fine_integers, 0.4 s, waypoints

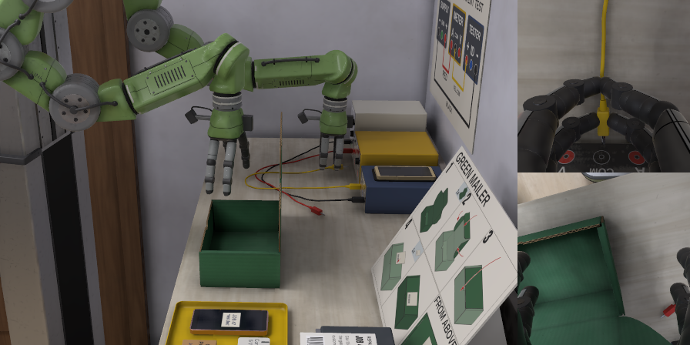R 381 -76 138, 0 0 -100, 0 100 0, 126, tips 18 -74 147, 18 74 147, -18 74 147, -18 -74 147. L 540 296 32, -5 -1 -100, -20 98 0, 0, tips 19 1 146, 18 -7 147, -18 -11 145, -18 11 145. Base. Camera 788 -1403 719, -23 89 -38, 97 25 0
38107,-7587,13757,-14,31416,-22,12610,1842,-7382,14668,1842,7363,14674,-1842,7363,14674,-1842,-7363,14674,53952,29646,3207,3168,-30757,37,0,1887,126,14621,1842,-733,14745,-1842,-1051,14507,-1842,1059,14484,0,0,0

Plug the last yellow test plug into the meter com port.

38151,-7607,13734,-13,31410,-13,12610,1842,-7381,14669,1842,7362,14675,-1842,7362,14675,-1842,-7362,14675,56428,30130,3369,2760,-30707,45,0,1865,-3029,12319,1842,3825,11147,-1842,2965,11648,-1842,-2926,11638,-1,-1,2
